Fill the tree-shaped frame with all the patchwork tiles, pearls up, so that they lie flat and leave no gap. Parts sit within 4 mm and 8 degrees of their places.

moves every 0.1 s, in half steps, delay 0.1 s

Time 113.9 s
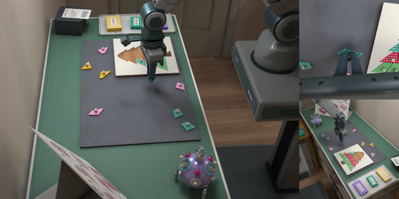C542 R505713525500600500479500598009e562588533

R474500626502542500500
R473500624500542500500
R473500624500542500500
R475504618500540500500
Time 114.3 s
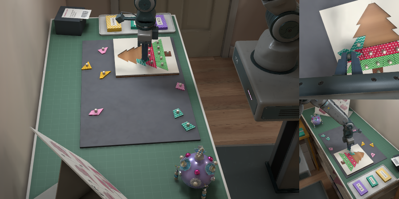C542 R499714555500600500514500599009e559591543

R477506606502536500500
R483510587502530500500
R486512564500522500500
R491512537500512500500
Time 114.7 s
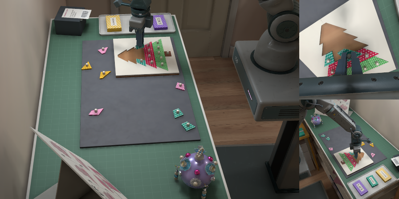C542 R496716571501600500533500594009e555595550

R496510519502506502500
R499506506
R500502502
R498500500500500500500
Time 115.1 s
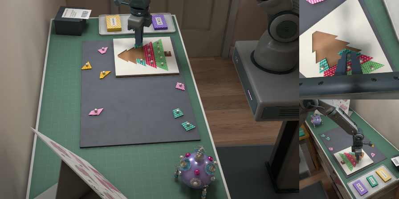C542 R495717574500600500535500594009e554596551

hold
R500500500
R502506500
R502512498498500500500
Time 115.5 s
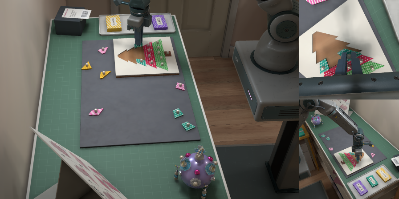C542 R495718574500600500535500593009e553596551

R502516498
R502516500
R500514500
R500512500
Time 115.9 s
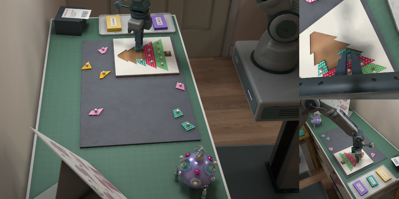C542 R495721574500600499535500593009e552598552

R500508504
R503506506
hold
R500500502
